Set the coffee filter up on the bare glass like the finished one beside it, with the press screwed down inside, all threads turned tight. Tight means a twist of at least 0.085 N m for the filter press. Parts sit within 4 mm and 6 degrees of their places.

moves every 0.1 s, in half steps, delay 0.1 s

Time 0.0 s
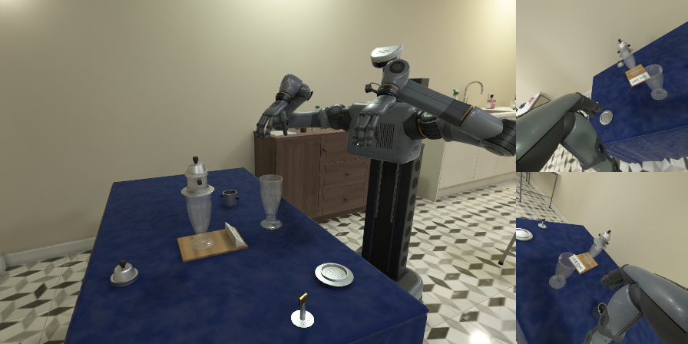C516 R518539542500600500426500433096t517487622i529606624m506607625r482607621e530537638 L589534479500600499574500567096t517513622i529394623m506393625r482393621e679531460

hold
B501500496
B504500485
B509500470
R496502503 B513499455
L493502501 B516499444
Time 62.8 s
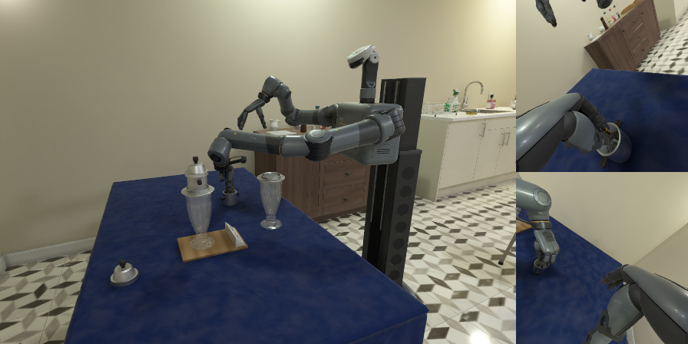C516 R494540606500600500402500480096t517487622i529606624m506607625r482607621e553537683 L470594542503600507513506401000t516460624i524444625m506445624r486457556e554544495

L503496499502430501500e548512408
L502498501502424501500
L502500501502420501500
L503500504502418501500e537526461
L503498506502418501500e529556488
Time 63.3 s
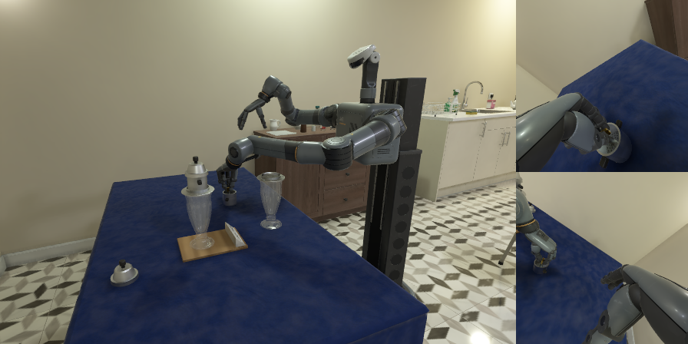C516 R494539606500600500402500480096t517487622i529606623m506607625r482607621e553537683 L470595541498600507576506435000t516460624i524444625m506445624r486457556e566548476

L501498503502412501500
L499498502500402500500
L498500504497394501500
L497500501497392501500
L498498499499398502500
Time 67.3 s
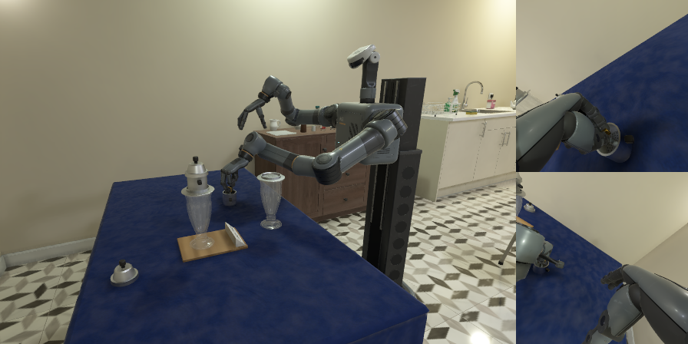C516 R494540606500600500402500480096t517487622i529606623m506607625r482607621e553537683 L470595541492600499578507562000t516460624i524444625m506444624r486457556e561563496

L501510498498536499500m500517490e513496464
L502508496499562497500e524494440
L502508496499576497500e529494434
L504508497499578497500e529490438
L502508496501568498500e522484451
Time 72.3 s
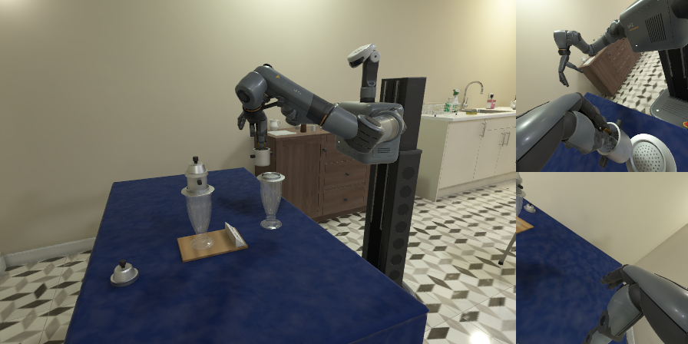C516 R494539606500600500402500480096t517487622i529606624m506607625r482607621e553536683 L507540498504600507492507401000t517459623i524442626m506445624r486457556e578528461

L529518468
L509520487
L501512498500500500500t508462478
L500504500
hold
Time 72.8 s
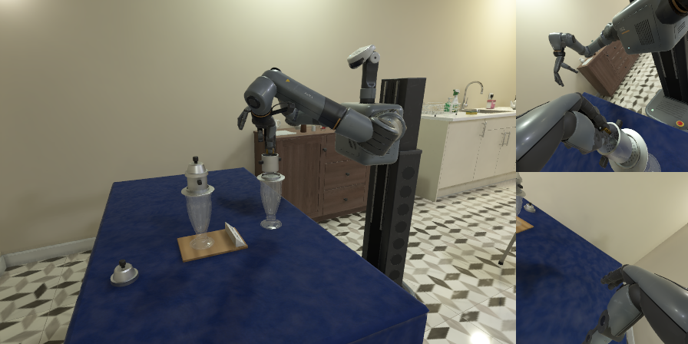C516 R494540606500600500402500480096t517487622i529606623m506607625r482607621e552537683 L512544492504600507492507401000t517459623i524442626m506445624r486457556e586529456

hold
L503516499503500499500
L504530497
L504528497
L503520499
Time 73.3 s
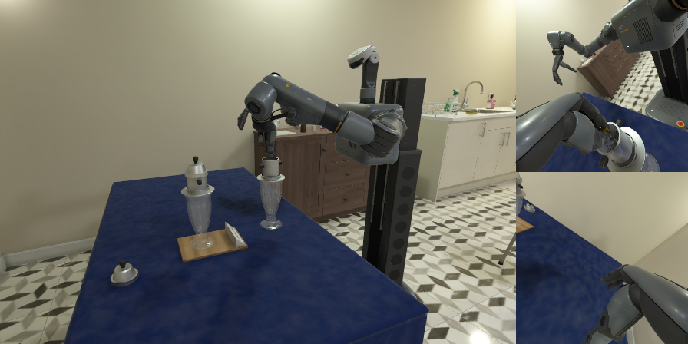C516 R494540606500600500402500480096t517487622i529606623m506607625r482607621e553537683 L512549492504600508492508401000t517459623i524442626m506445624r486457556e587531456

hold
L500502500
hold
hold
L500502500502498501500t506470485i499517493m500514492
Lt502489496i500506498m500505497
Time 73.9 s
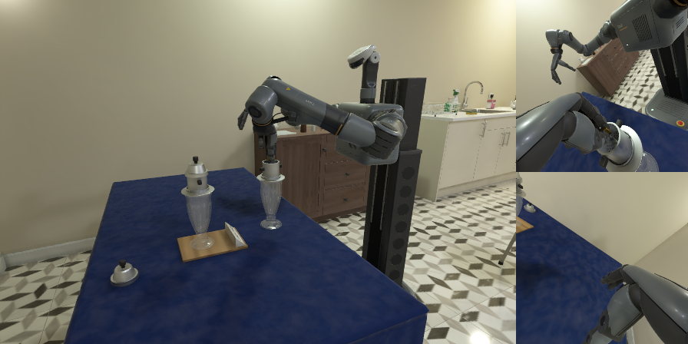C516 R494540606500600500402500480096t517487622i529606624m506607625r482607621e553537683 L513550492504600508492509401000t518459623i524442626m506445624r486457556e588531455

L500502500500500500500t500501500i500499500m500499500
L500498500t500501500i500499500m500499500
L500482500t500501500i500498500m500499500
L500466500t500502500i500498500m500498500
L500458500500490500500t500506500i500495500m500495500r500501502
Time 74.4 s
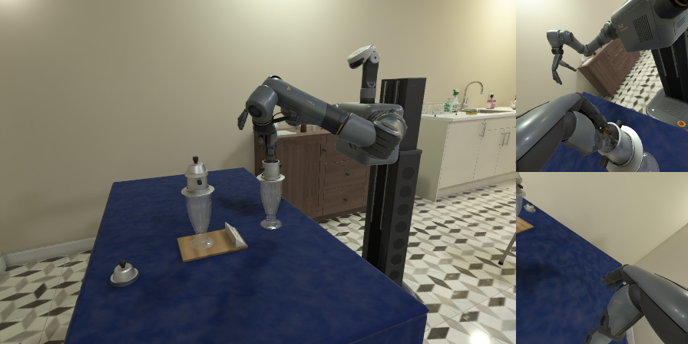C516 R494540606500600500402500480096t517487622i529606623m506607625r482607621e553537683 L512549492504600509492509401004t518462624i525440626m506443624r486457556e587531455

L501460498500476500500t500513499i501492499m500489500r500501505
L501458489497454501500t499514500i501490499m500487501r500501505e543472480
L500456479497434501500i501493499m500491500r500501505e564466474
L500462475497420501500m500497500r500501505e581464473
L497474471498414499500r500501504e582462479
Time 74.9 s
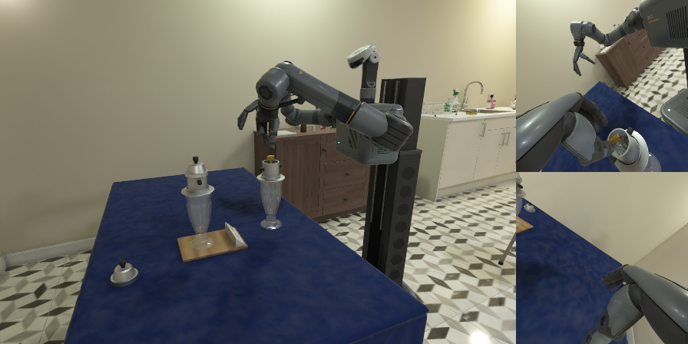C516 R494540606500600500402500480096t517487622i529606624m506607625r482607621e553537683 L512537490501600508525507404030t517476624i526429625m506429625r487458562e595525452

L495480472498414499500r500501503e580458487
L493484476496414498500
L494488478496414498500i500501500
L494488478498414499500
L494486478499414497500
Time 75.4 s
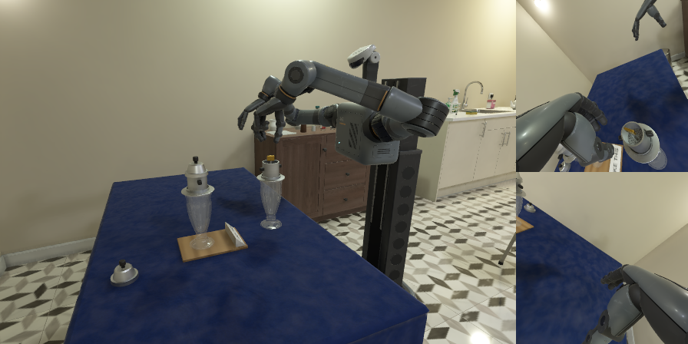C516 R494540606500600500402500480096t517487622i529606624m506607625r482607621e553537683 L511532482498600503592503460032t517478624i526429625m506429624r487460566e616513449

L492484477499414497500
L488484475497412496500
L487482474498412495500
L486476472500416496500
L486472467499424497500
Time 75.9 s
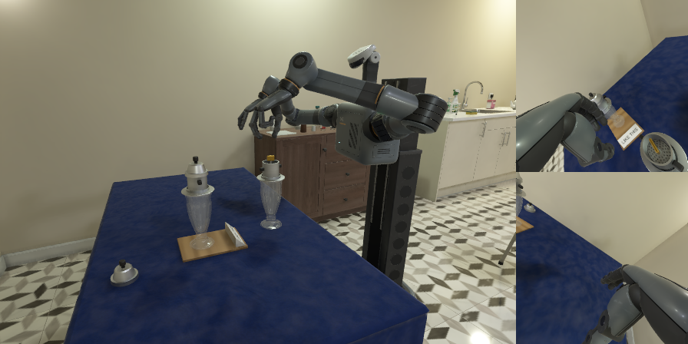C516 R494539606500600500402500480096t517487622i529606623m506607625r482607621e553537683 L508527475499600501591501541032t517478624i526429625m506429624r487460566e607514450

L489472469499442497500
L493476476499462497500
L498488487499482497500
L499496497
hold
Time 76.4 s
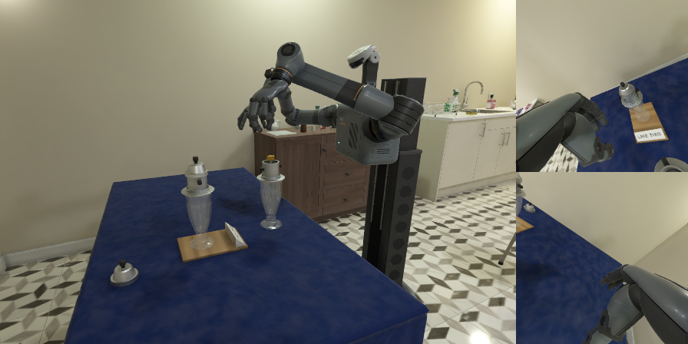C516 R494540606500600500402500480096t517487622i529606624m506607625r482607621e553537683 L506521469500600501569500572032t517478624i526429625m506429624r487460566e598514452

hold
hold
B500500497
B500500492
B500500485
L500500500500498500500 B500500478
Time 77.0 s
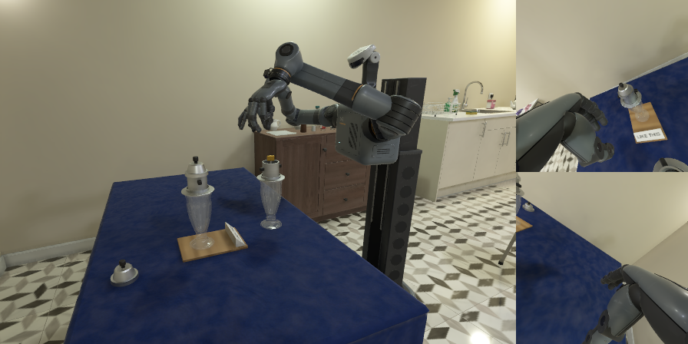C516 R495539608500600500402500482096t517487622i529606623m506607625r482607621e555537684 L504521471500600501571500571032t517478624i526429625m506429624r487460566e595514453

L499500502 B500500472
R501500503 B500500467
B500500463
L501498503 B500500458
B500500453
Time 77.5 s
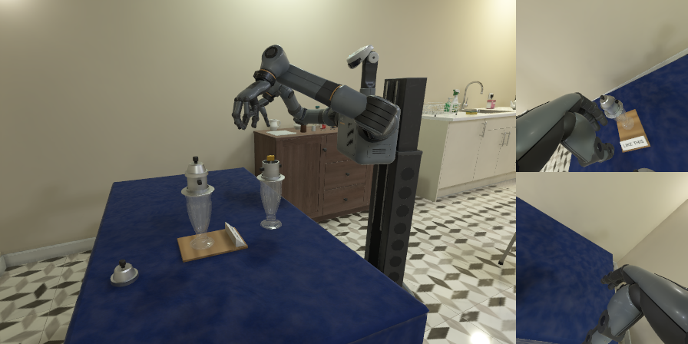C516 R499540624500600500400500493096t517487622i529606623m506607625r482607621e566537692 L492521486500600500578500563032t517478624i526429625m506429624r487460566e583514457

L499500502500502500500 B500500448
R501500503 B500500443
B500500439
B500500435
B500500431
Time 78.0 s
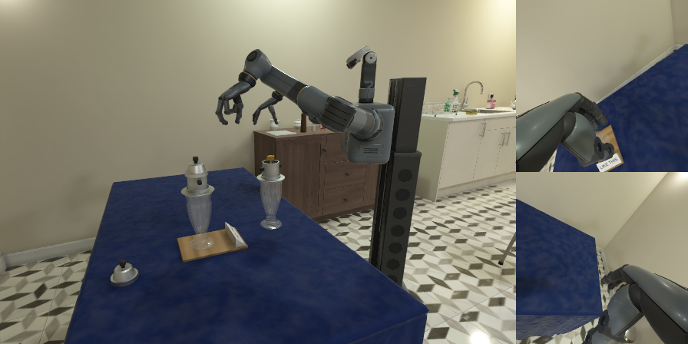C516 R512540651500600500401500514096t517487622i529606623m506607625r482607621e590537703 L476521518500600501590499544032t517478624i526429625m506429624r487460566e560514470

B500500428
L501498503 B500500425
R502500501 B500500422
B500500419
R502500501 B500500418
